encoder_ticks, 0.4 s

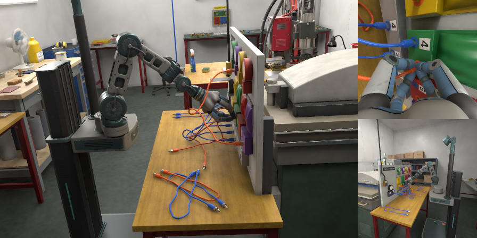R joints 65 -83 14 125 14 -10 59, 640 -66 988, 79 1 -61, 44 -70 56, 8, tips 0 -19 154, 8 0 157, 0 8 156, -19 0 156. Torso joints 582. Base. Camera 521 -1462 1522, -8 93 -36, 100 5 -7
2784,1101,2210,3470,2210,1935,2717,8,0,-19,154,8,0,157,0,8,156,-19,0,156,582,0,0,2048

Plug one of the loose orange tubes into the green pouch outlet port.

2785,1099,2207,3473,2212,1933,2719,0,0,16,128,-42,0,99,0,-41,100,32,0,106,582,0,0,2048
